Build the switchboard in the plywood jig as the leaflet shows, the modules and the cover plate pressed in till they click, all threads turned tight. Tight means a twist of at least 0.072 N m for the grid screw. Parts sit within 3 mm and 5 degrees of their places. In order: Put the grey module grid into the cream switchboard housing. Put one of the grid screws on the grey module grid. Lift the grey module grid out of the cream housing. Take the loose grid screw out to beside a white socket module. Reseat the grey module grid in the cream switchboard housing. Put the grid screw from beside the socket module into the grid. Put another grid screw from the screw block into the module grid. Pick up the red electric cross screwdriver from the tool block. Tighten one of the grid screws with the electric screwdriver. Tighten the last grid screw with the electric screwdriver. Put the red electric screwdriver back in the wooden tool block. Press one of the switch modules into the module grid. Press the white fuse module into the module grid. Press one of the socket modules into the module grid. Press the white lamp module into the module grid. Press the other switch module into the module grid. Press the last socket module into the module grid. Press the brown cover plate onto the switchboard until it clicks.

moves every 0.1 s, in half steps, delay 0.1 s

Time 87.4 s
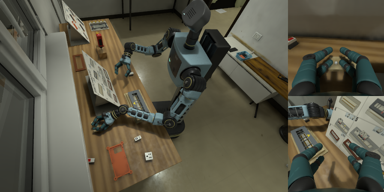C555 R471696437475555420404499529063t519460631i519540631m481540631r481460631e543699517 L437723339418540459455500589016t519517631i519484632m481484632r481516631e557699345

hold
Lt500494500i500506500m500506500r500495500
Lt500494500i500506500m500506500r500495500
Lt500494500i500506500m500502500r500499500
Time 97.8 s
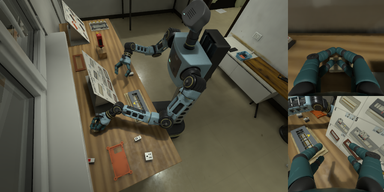C555 R471696437475555420404499529063t519460631i519540631m481540631r481460631e543699517 L435723338427558463458505591000t519506630i519493630m481489631r481511631e549695344

hold
hold
hold
hold
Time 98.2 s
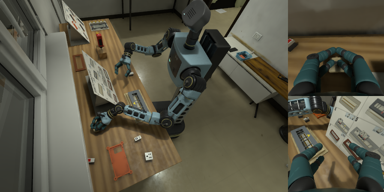C555 R471696437475555420404499529063t519460631i519540631m481540631r481460631e543699517 L435723338425553460458508590000t519506630i519493630m481489631r481511631e551696344

hold
Lt500499500i500502499m500503499r500496499
Lt500503500i500498500m500500499r500500499
Lt500508500i500493500m500497500r500504500
Lt500509500i500492500m500496500r500505500
L502498500i500493501m500496501r500506501
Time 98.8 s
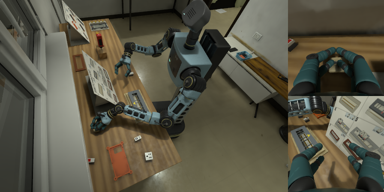C555 R471696437475555420404499529063t519460631i519540631m481540631r481460631e543699517 L435723338425553460458508590002t519509630i519491630m481488631r481511630e551696344

Lt500503501
Lm500499500r500505501
Lr500505501
Lr500505502
hold
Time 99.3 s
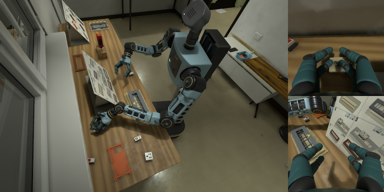C555 R471696437475555420404499529063t519460631i519540631m481540631r481460631e543699517 L435723338425553460458508590015t519516631i519485631m481485631r481515630e551696344

hold
L502500498504498503500
L502500498507494505500
L503500496511492508500r500502501
L503498496511492508500
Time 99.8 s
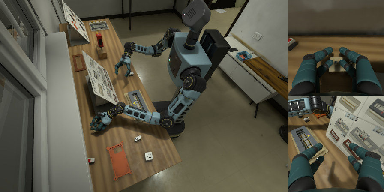C555 R471696437475555420404499529063t519460631i519540631m481540631r481460631e543699517 L435723338425553460456505590015t519516631i519485631m481485631r481517632e551696344

L502498498r500501500
Lr500499500
Lr500498499
hold
